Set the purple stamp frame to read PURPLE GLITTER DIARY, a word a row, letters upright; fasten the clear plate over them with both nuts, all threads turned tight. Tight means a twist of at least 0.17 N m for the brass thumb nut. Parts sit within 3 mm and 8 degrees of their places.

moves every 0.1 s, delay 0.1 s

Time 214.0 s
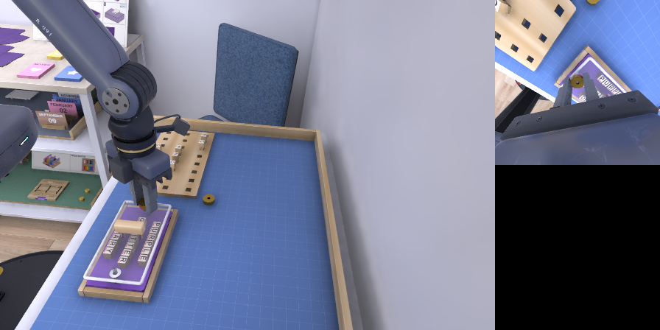C536 R457616371500600499575500434024e411487379

R499499500500507500500
hold
hold
R499499500500500500513
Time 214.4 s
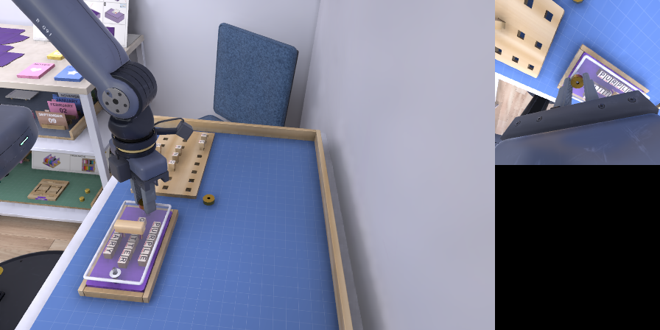C536 R457616371500600499571500429023e411487379

hold
hold
hold
R499496499500498500500
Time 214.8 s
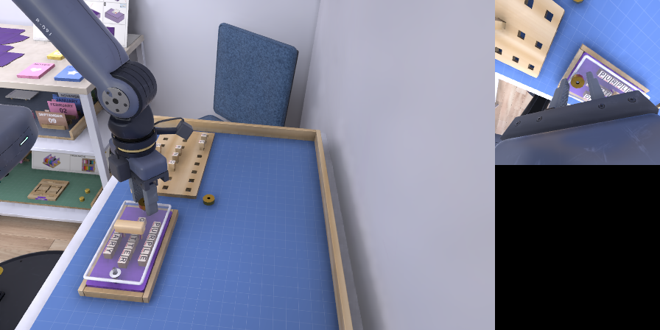C536 R457616371500600499571500429036e411487379

R499488499500495500500
R502479501501484500500
R507473504501468499500
R515476509500456500500
